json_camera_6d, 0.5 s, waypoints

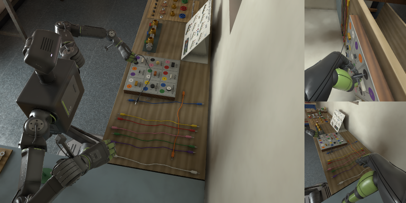R -217 184 932, -27 16 95, 86 -40 31, 96, tips 15 -12 123, 21 106 124, 4 106 125, -13 107 122, -28 104 102. L -118 -283 1652, 72 28 64, -18 -81 56, 0, tips 16 -37 124, 16 -59 125, 7 -45 63, -10 -43 56, -22 -42 51. Base. Camera 1247, 2 -59 -81
{"right": {"position": [-0.217, 0.184, 0.932], "rotation": [-0.431, -0.902, 0.028, 0.862, -0.403, 0.307], "gripper": 0.096, "thumb": [0.015, -0.012, 0.123], "index": [0.021, 0.106, 0.124], "middle": [0.004, 0.106, 0.125], "ring": [-0.013, 0.107, 0.122], "little": [-0.028, 0.104, 0.102]}, "left": {"position": [-0.118, -0.283, 1.652], "rotation": [-0.672, 0.521, 0.527, -0.184, -0.806, 0.562], "gripper": 0.000, "thumb": [0.016, -0.037, 0.124], "index": [0.016, -0.059, 0.125], "middle": [0.007, -0.045, 0.063], "ring": [-0.010, -0.043, 0.056], "little": [-0.022, -0.042, 0.051]}, "base": [0.000, 0.000, 0.000]}

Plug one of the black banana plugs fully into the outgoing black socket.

{"right": {"position": [-0.216, 0.184, 0.933], "rotation": [-0.430, -0.902, 0.027, 0.862, -0.402, 0.308], "gripper": 0.096, "thumb": [0.015, -0.012, 0.123], "index": [0.021, 0.106, 0.124], "middle": [0.004, 0.106, 0.125], "ring": [-0.013, 0.107, 0.122], "little": [-0.028, 0.104, 0.102]}, "left": {"position": [-0.118, -0.282, 1.657], "rotation": [-0.672, 0.521, 0.526, -0.185, -0.806, 0.562], "gripper": 0.000, "thumb": [0.017, -0.053, 0.118], "index": [0.019, -0.042, 0.119], "middle": [0.006, -0.045, 0.063], "ring": [-0.011, -0.043, 0.056], "little": [-0.022, -0.042, 0.052]}, "base": [0.000, 0.000, 0.000]}
